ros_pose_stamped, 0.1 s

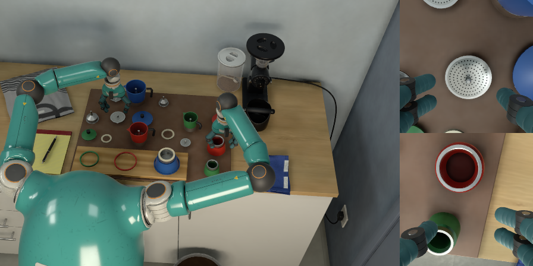R 443 -400 109, 1 -1 -100, 31 -95 1, 56, tips 0 -37 146, 12 36 146, -12 36 147. L 577 50 68, 0 0 -100, -1 -100 0, 60, tips 0 39 146, 12 -38 147, -12 -38 147. Base. Camera -673 -415 1551, 62 6 -78, 15 -99 4
right_pose: {position: {x: 0.4427, y: -0.3995, z: 0.1094}, orientation: {x: 0.988, y: 0.155, z: 0.004, w: 0.004}}
right_gripper: {position: 0.0562}
right_thumb: {thumb_x: 0.0000, thumb_y: -0.0374, thumb_z: 0.1456}
right_index: {index_x: 0.0115, index_y: 0.0360, index_z: 0.1464}
right_middle: {middle_x: -0.0115, middle_y: 0.0358, middle_z: 0.1468}
left_pose: {position: {x: 0.5770, y: 0.0500, z: 0.0684}, orientation: {x: -1.000, y: 0.005, z: 0.001, w: 0.002}}
left_gripper: {position: 0.0597}
left_thumb: {thumb_x: 0.0000, thumb_y: 0.0389, thumb_z: 0.1455}
left_index: {index_x: 0.0115, index_y: -0.0383, index_z: 0.1469}
left_middle: {middle_x: -0.0115, middle_y: -0.0375, middle_z: 0.1467}
base: {forward: 0.0000, left: 0.0000, turn_left: 0.000}

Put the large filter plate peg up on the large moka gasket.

right_pose: {position: {x: 0.4426, y: -0.3994, z: 0.1095}, orientation: {x: 0.988, y: 0.156, z: 0.004, w: 0.004}}
right_gripper: {position: 0.0563}
right_thumb: {thumb_x: 0.0000, thumb_y: -0.0370, thumb_z: 0.1454}
right_index: {index_x: 0.0115, index_y: 0.0358, index_z: 0.1468}
right_middle: {middle_x: -0.0115, middle_y: 0.0356, middle_z: 0.1466}
left_pose: {position: {x: 0.5774, y: 0.0487, z: 0.0594}, orientation: {x: -1.000, y: 0.005, z: 0.001, w: 0.002}}
left_gripper: {position: 0.0605}
left_thumb: {thumb_x: 0.0000, thumb_y: 0.0386, thumb_z: 0.1455}
left_middle: {middle_x: -0.0115, middle_y: -0.0378, middle_z: 0.1468}
base: {forward: 0.0000, left: 0.0001, turn_left: 0.000}
